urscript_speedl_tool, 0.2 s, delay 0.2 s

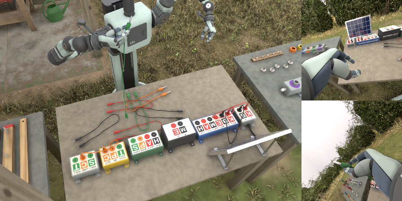R -96 576 758, 79 -28 55, 57 0 -82, 4, tips 13 28 105, 13 51 106, 6 37 53, -8 36 47. L 346 987 1191, -41 84 -35, -65 0 76, 14, tips 13 -20 104, 13 -58 105, 6 -37 62, -9 -34 55. Base. Camera 1238, 0 81 58, 100 0 0

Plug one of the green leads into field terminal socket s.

speedl(in_tool([-0.152, -0.040, -0.079, 0.26, -0.61, 0.04]), a=5) # right
rq_move(255) # right
set_thumb([0.006, 0.003, -0.002]) # right
set_index([0.000, 0.000, 0.000]) # right
set_middle([0.000, 0.000, 0.000]) # right
set_ring([0.000, 0.000, 0.000]) # right
speedl(in_tool([0.001, 0.002, 0.000, 0.00, 0.00, 0.00]), a=5) # left
rq_move(211) # left
set_thumb([0.000, 0.000, 0.000]) # left
set_index([0.000, 0.000, 0.000]) # left
set_middle([0.000, 0.000, 0.000]) # left
set_ring([0.000, 0.000, 0.000]) # left
set_base([0.000, 0.000, 0.00])
